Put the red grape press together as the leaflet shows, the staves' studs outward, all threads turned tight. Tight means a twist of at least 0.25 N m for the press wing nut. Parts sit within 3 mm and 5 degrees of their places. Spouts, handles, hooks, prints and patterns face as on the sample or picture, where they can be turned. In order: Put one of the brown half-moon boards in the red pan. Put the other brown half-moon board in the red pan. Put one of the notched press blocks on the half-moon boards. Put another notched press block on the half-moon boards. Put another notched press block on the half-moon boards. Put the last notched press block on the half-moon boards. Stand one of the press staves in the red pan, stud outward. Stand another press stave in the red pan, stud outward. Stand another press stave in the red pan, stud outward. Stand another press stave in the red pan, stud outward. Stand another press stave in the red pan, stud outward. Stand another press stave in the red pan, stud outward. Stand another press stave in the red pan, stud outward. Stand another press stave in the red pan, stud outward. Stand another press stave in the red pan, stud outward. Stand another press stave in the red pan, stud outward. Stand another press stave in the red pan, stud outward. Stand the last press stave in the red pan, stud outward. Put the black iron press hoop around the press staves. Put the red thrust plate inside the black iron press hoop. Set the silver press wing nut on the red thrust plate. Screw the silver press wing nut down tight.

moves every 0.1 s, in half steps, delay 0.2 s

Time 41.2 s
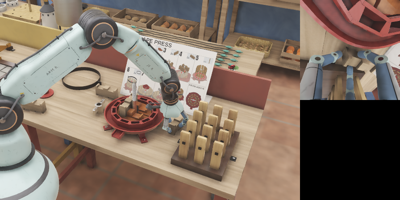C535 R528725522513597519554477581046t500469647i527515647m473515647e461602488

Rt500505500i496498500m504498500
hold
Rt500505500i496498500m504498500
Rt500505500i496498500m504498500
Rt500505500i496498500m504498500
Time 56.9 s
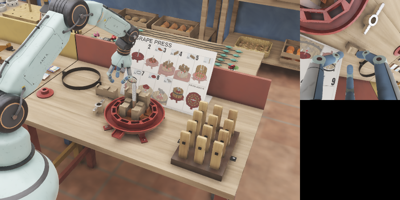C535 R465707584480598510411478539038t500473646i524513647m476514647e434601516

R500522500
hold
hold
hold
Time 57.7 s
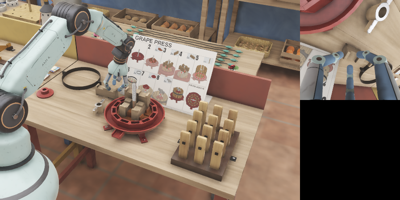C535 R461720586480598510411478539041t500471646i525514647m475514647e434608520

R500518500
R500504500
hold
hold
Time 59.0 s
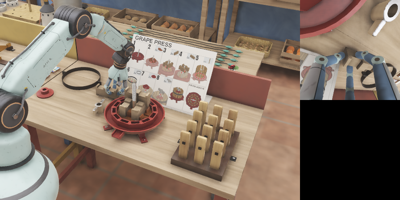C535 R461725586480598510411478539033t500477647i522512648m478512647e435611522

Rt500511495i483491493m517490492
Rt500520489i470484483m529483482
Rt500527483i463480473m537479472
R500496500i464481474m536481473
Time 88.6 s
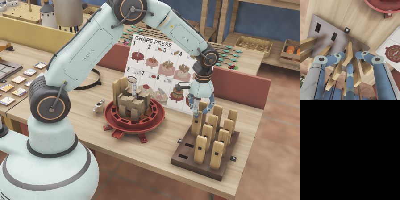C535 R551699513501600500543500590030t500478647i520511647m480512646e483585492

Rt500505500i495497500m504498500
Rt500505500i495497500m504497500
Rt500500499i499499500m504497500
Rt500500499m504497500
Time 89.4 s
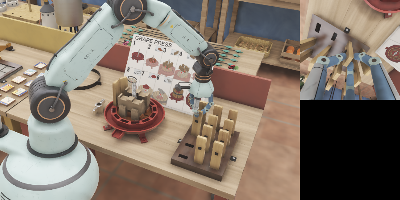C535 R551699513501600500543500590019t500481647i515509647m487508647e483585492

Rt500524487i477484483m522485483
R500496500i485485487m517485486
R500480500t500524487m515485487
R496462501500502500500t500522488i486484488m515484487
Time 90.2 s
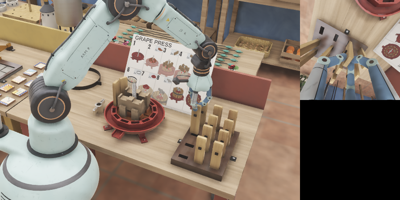C535 R548691513501600500547500588008t500483646i505507643m494507643e479581491

R382454498500538502500
R382456498500538502500i488483488m513483488
R380456500501538504500
R381456504499540504500i489482488m512482488
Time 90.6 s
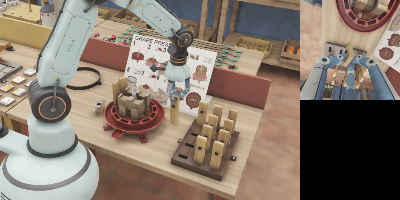C535 R525680513501600500568499573007t500483646i505507643m494506643e460568487

R382456508499540504500
R383456514499540504500t500524486i490482489m511482488
R384454524501540504500
R390454535500538502500i491482490m510482489
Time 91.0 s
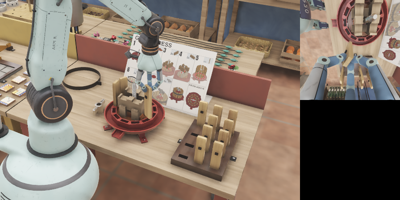C535 R499671514500600500586500550007t500482646i506506643m494506643e438559480

R404458555498538502500
R415464575499536504500
R435490582501530504500i492482490m509482489
R452520575501524504500
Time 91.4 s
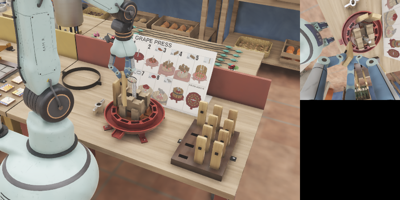C535 R477661524500600500597500524007t500482646i506506643m494506643e423557469

R469546554500516502500t500525485i493482491m508481490
R483560531500508502500
R492560513502504502500i494482491
R497554507
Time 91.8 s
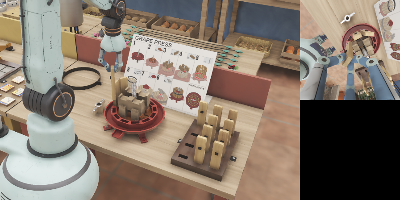C535 R467667537499600500600501509008t500482646i506506643m493506643e428557473

R498548502i495481492m507481491
R500540502500500500500
R500524500
hold
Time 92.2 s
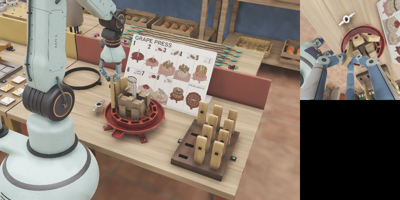C535 R466678539498600500600502508008t500482646i506505644m494505644e432559481

hold
Rt500527484
hold
hold
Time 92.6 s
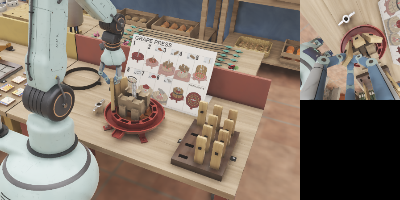C535 R466680539498600500600502508007t500481646i506505644m494505644e433559483

hold
R502502500502500500500
R504508499504500497500
R502522500
R500534500
R500538500
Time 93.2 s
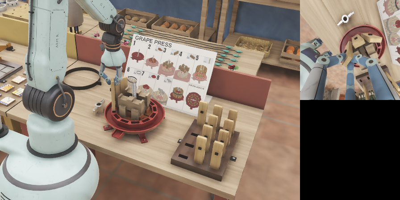C535 R467681539500600502600500507007t500481646i506505644m494505644e433559483

R500536500
R500520500
hold
hold
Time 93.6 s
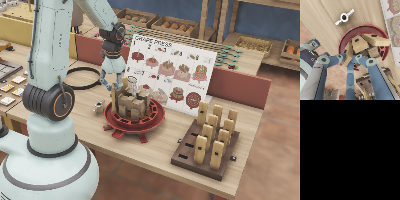C535 R467689539499600502600500508007t500481646i506505644m494505644e436561488

R500500500t500522488i494489494m508490493
R500502500t500508497i499496498m502495498
Rt500499500i501500500m499500500
R500498500t500496500i503501500m497501500
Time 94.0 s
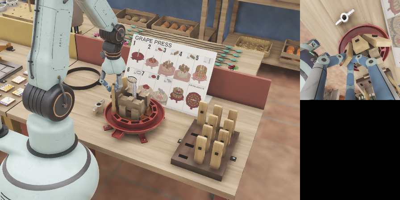C535 R467690539500600502600500508008t500481646i506505644m494506644e437561488

R500482500t500495500i504502500m495502500
R502460500t500490499i515507501m485507501
R506434499500504500500i515507502m486507502
R516424497500512500500t500498500
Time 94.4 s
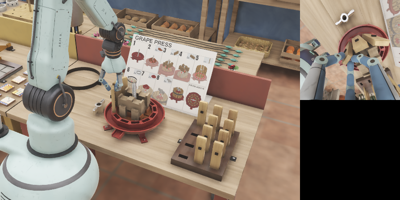C535 R467687539500600502600500508016t500476647i509507644m490507644e436561487

R556446493500538500500
R597478488498564502500i502501501m498501501
R619506486496578503500
R623518483498582500500m499500501
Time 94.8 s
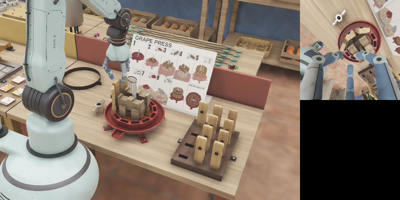C535 R475674537500600502599500488038t500472647i523513646m478513646e432559480

R621522482498582498500
R621520482498580498500
R623522483498580498500
R625524483498582498500
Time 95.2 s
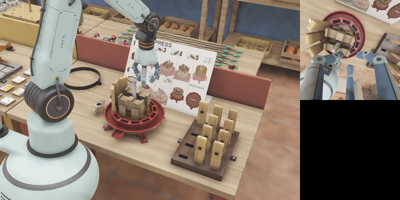C535 R501677533499600501575502433038t500473647i523514647m477514647e444563488

R623522483498582498500
R621522484500582498500
R623524483499582496500
R621524484497580496500
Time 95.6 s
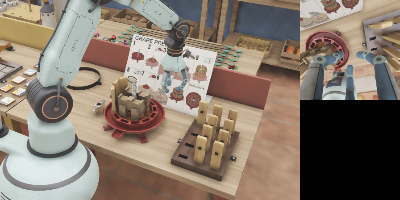C535 R528682529499600501523501403038t500473647i523514647m477514647e461571494

R613530485498576498500
R597538488500564498500
R556548493500538498500
R518552499
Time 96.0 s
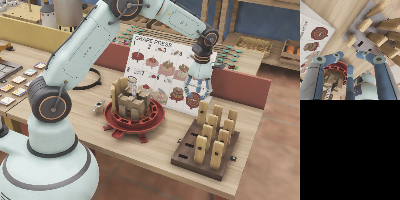C535 R553687525499600500466500406038t500473647i523514647m477514647e479583496

R500546502
R500536502
R500522500500500498500
hold
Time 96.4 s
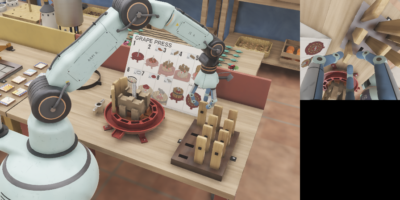C535 R558697525500600500456500410038t500473647i523514647m477514647e487591497

hold
hold
Rt500505500i496497500m505497500
hold
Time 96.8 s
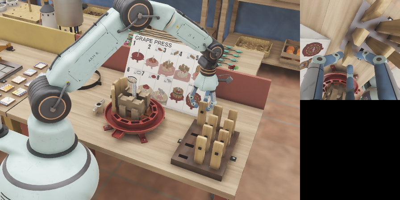C535 R558699525501600500456500410038t500473647i523514647m477514647e487592497

Rt500505500i496497500m505497500
Rt500505500i495497500m505497500
Rt500505500m505497500
Rt500505500i495498500m505497500
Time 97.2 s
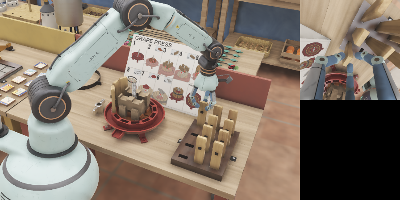C535 R558699525501600500456500410028t500478647i519511647m481511647e487591498

Rt500505500i495497500m505497500
Rt500500499i495497500m501499500
Rt500509496i491494495m510493494
Rt500517491i482488487m520487486
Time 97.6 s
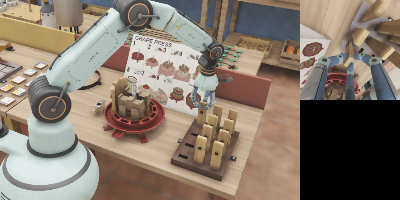C535 R558699525501600500456500410019t500482647i515509647m486509648e487591497

R500496500t500524487i476485481m526483480
R500480500t500524486i482486485m519485484
R498460502500496500500t500525486i486486488m515485487
R488446510500482500500t500523487i487485489m514484488
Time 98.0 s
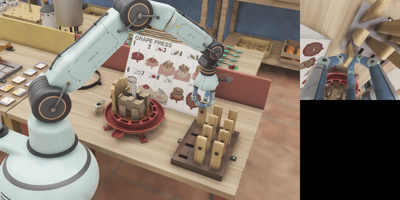C535 R558699525501600500456500410008t500483646i506507643m495507643e487591497

R475444520500462500500
R461460533498436500500i487484489m513483488
R452478543498418500500
R447490547498412502500i488484489m512482488
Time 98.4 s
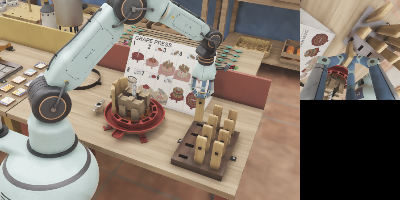C535 R554687528501600500475500403008t500483646i506507643m495507643e482586497

R447490545500410502500
R445492546500408502500
R445490546500410502500t500524486i489483489m511482488
R445490544500410502500
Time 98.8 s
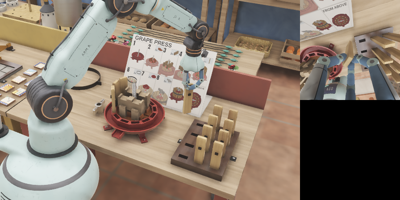C535 R543685538501600499541499409008t500483646i506507643m495507643e475582500

R442490540500410502500i490483490m510481489
R441490536500410500500
R441490534500410502500
R440490530498412502500t500525486i491483491m509481490
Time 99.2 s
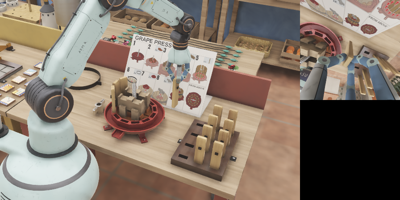C535 R530683547501600499589499455008t500482646i506506643m494506643e468579503

R438492529498410502500
R436490527500408502500
R435490523500410502500t500526485i493483491m508481490
R435490521498412502500
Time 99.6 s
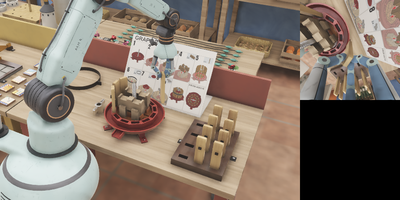C535 R517681554501600499598499521008t500482647i507506643m494506644e461575504

R432492518498410502500m507481490
R432490518499410504500
R430490518499410504500t500526484i494482491m506481490
R432490516500412502500
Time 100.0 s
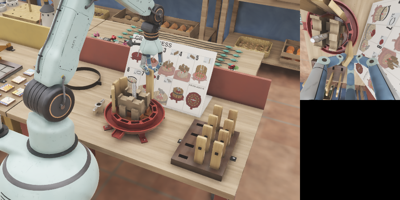C535 R502679559501600498563501578008t500482647i507506644m494506644e453571503

R436494515500416502500
R453506512498438502500
R473520507498464502500t500527484i495482492m506481492
R489516504500484502500
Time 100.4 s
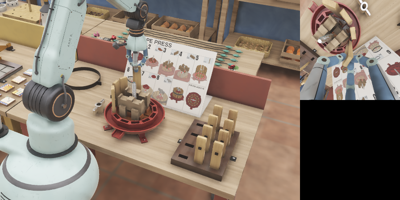C535 R488677562501600498504502600008t500482646i507505643m494506644e446568502

hold
hold
hold
R500500500500500500500
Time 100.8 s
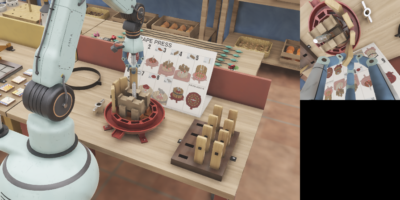C535 R485680563501600498493502600008t500482647i507505644m494505644e446569503

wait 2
R500504500502502500500
R500512500504504499500
R500524500504504499500
R500534502
R500538500t500528483i495483492m505481491
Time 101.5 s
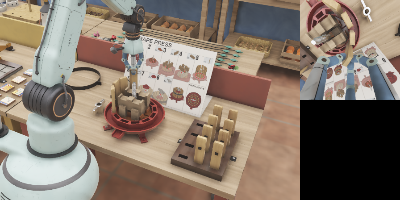C535 R485682563501600500495500600008t500482647i507505644m494505644e446569503

R500536500
R500522500
hold
hold
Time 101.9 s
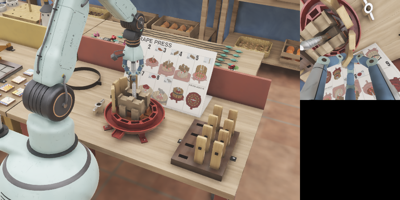C535 R485690563501600500495500600008t500482647i507505644m494505644e448571506

R500500500t500522488i494490495m506489494
R500502500t500508496i499496498m502495498
Rt500499500i501500500m499500500
R500498500t500497500i503501500m497501500
R500480500t500495500i504502500m495502500
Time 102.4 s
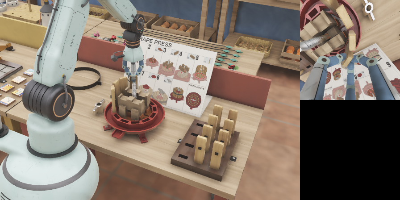C535 R485690563501600500495500600008t500482647i507506644m494506644e448571507

R503462495t500490499i514507501m484508501
R521462470500504500500t500491499i514507502m484507502
R543476442500510500500t500497500i511505502m488505502
R561494417500514500500t500502500
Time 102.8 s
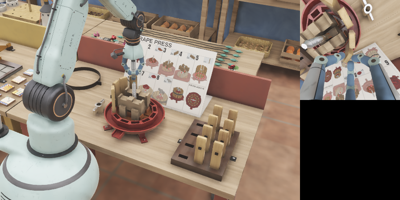C535 R485686563501600500495500600020t500475647i512508644m489508644e447570504

R573506403500516500500
R576510396500516500500i501500501
R576510396498516500500
R578510396498518498500
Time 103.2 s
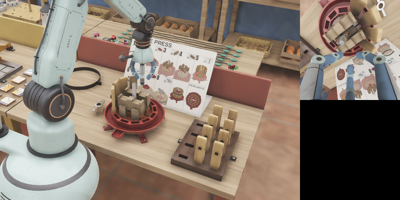C535 R498684546501600501505499600037t500473646i522513646m477513646e449567496

R580510395498518498500
R578510396498518500500
R578510396500518500500
R580510395500516498500
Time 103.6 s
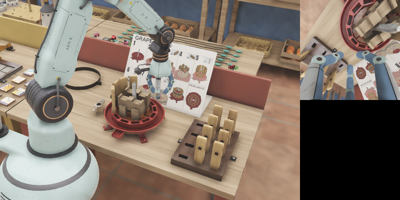C535 R515685523501600500517499598038t500473646i523513647m477513646e455567490

R580510395498516498500
R578512396498518498500
R578512396498518498500
R576510400498516500500
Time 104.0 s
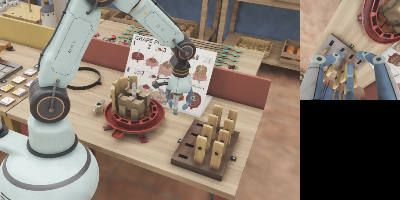C535 R531688500500600501530499595038t500473646i523513647m477513646e465569484

R572512409498514500500
R548526437498510498500
R525540467500506498500
R509542490
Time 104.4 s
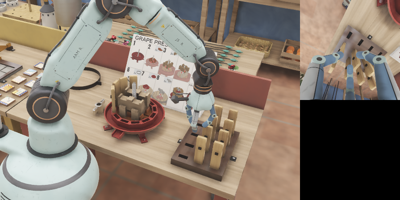C535 R547690479500600500541500591038t500473646i523513647m477513646e477575477

R502536500
R500522500
R498508500
hold
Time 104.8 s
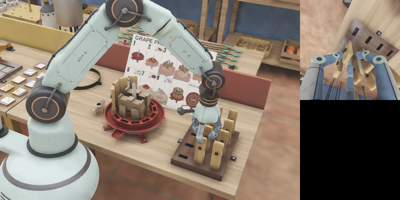C535 R551698474500600500544500590038t500473646i523513647m477513646e483580475

hold
Rt500504500i495497500m503498500
hold
Rt500504500m503498500
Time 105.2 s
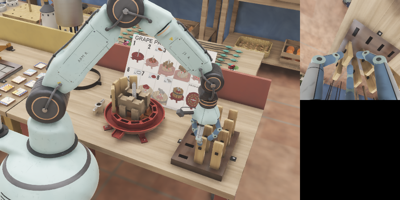C535 R550699474501600500544500590038t500473646i523513647m477513646e483580475

Rt500504500i495497499m504498500
Rt500504500i495497500m504498500
Rt500504500m504498500
Rt500504500i496498500m504498500
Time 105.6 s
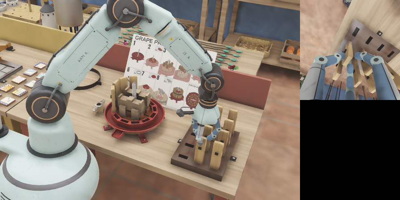C535 R550699474501600500544500590028t500478646i518510647m481511646e483580475

Rt500504500i495497500m504498500
Rt500499500i499500500m504497500
Rm504497500
Ri501500499m504497500
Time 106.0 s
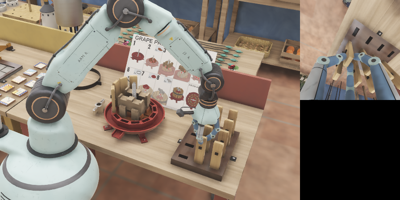C535 R550699474501600500544500590020t500481647i514509647m485510647e483580475

Rm505497500
Rm505496500
Rm505496499
Rm506496499
